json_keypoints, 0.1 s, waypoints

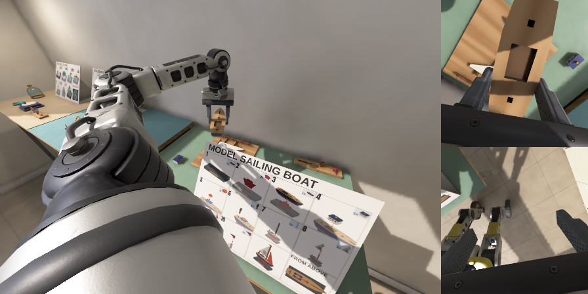R 339 -269 1171, 0 0 -100, 18 -98 0, 110. L 360 517 1064, -1 -1 -100, -81 59 0, 57. Base. Head 57 39. Camera 86 72 1352, 42 65 -63, 84 -54 0
{"right": {"points": [338.5, -269.2, 1291.3, 327.4, -205.0, 1171.4, 350.4, -332.9, 1171.2]}, "left": {"points": [361.5, 517.3, 1183.7, 329.5, 539.3, 1063.9, 391.3, 494.0, 1063.6]}, "base": [0.0, 0.0, 0.000], "head": [1.002, 0.682]}

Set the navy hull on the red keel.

{"right": {"points": [338.6, -269.3, 1291.6, 328.2, -205.1, 1171.6, 349.6, -333.4, 1171.6]}, "left": {"points": [396.5, 508.9, 1209.7, 374.9, 534.5, 1089.7, 418.6, 482.9, 1089.8]}, "head": [0.998, 0.682]}
